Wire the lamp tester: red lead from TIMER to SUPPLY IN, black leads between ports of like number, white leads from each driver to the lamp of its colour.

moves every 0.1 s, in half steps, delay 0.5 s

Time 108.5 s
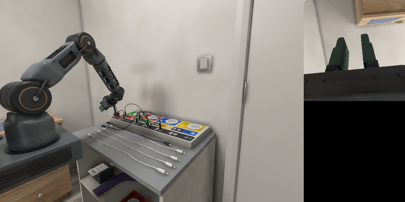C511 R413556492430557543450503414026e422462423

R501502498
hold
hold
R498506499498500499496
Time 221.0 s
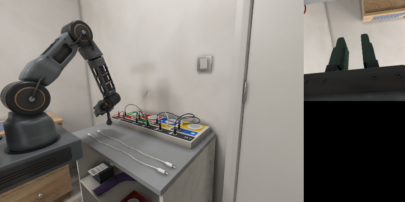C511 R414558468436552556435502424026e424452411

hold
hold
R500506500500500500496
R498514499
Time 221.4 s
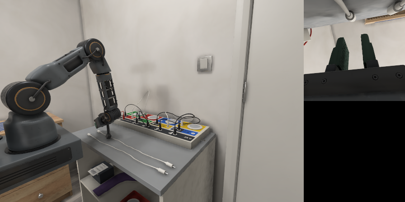C511 R413575467435550558434500425026e433467421

R498522499
R500526500498500499500
R500526500
R500518500
R498510499
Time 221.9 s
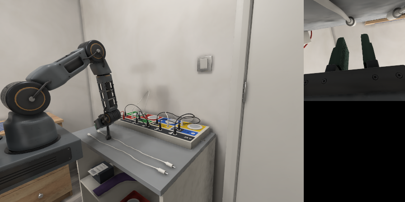C511 R413576467435550558434500425026e433469423

hold
hold
R500500500500500500478
hold
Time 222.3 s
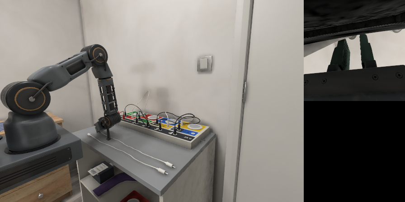C511 R413581467435550557434500425022e435473425

hold
hold
hold
hold
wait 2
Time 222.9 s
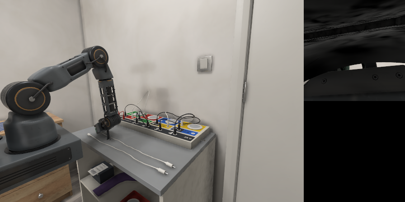C511 R413583467435550557434500425022e435474425

R504478498
R505452496
R509424494500500497500
R512410494498498496500
R518410498495496489500
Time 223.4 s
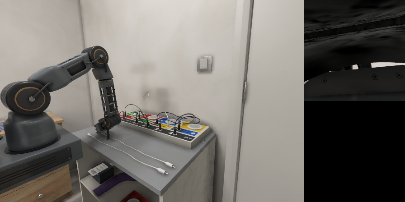C511 R413583467435550557434500425012e435474425

R523422502491494481500
R531428508487492473500
R542430510483492468500
R554436514483490466500
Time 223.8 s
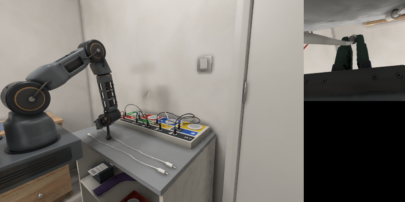C511 R414574466436551557433500425012e433466421

R563450516483490466500
R569470518483492466500
R569488518483492466500
R569498518483490466500
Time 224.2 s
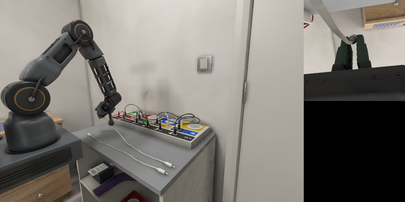C511 R419556467441562551437504423012e424451409

R572502517483490466500
R572504517483490466500
R570504516483492466500
R570502516483492466500
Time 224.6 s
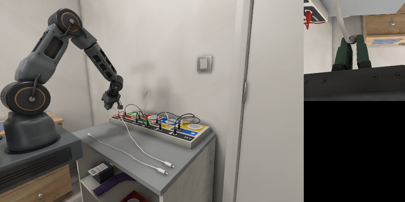C511 R431546470456581539444509418012e418445403

R572502517483490466500
R572502517483490466500
R572500517483490466500
R572500517483490466500
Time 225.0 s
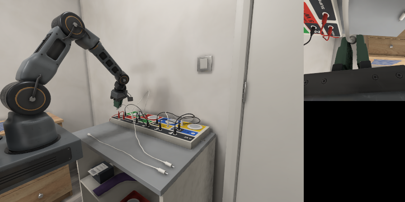C511 R446546473475594525453511413012e419447406

R572500517483490466500
R570500516483490466500
R567500514483490466500
R561500512483492466500
